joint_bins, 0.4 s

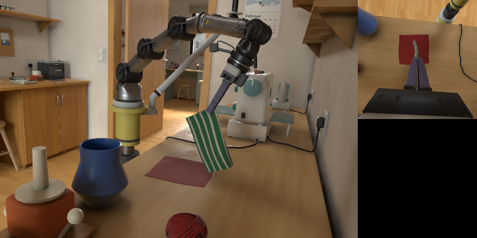R joints -19 56 3 40 -11 104 -26, 508 132 202, -31 -31 -90, -71 71 0, 3. Camera 1186 -254 341, -90 38 -22, 37 92 6

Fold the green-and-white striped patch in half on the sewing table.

105 102 137 152 147 116 175 13
